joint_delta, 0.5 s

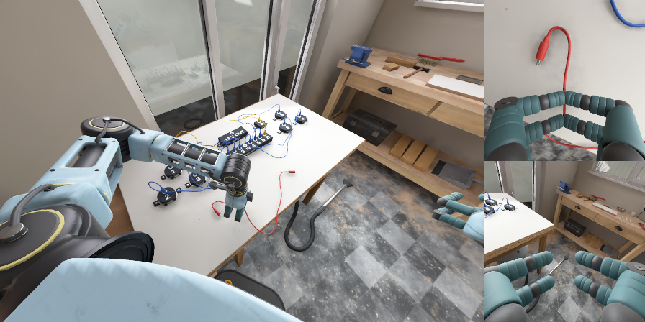R joints -10 19 32 135 39 -64 65, 491 -395 233, 93 0 -36, 11 -96 27, 25, tips 19 -21 109, 19 21 109, -19 21 109, -19 -21 109. L joints 76 49 -100 127 -110 79 84, 339 132 45, 0 0 -100, 100 6 0, 0, tips 19 5 107, 19 -5 106, -19 -6 109, -19 4 109. Torso joints 694. Base. Head 22 50. Camera 121 26 591, 59 25 -76, 38 -92 0

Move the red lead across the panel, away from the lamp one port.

Rt500500500i500500500m500500500r500500500 L483519486475480473466500t500491492i500514487m500518482r500482481 B500500500
